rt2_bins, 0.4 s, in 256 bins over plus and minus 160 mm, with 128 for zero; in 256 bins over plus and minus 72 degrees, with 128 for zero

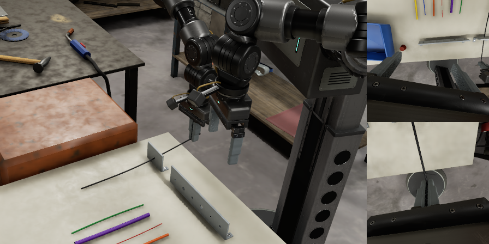R 396 40 906, 1 1 -100, 38 -92 0, 3. L 457 370 1135, 0 0 -100, 0 -100 0, 110. Camera 830 1140 1747, -28 -78 -56, -95 29 8

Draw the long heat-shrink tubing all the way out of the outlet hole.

0 80 74 136 128 127 152 254 128 128 128 128 128 128 0
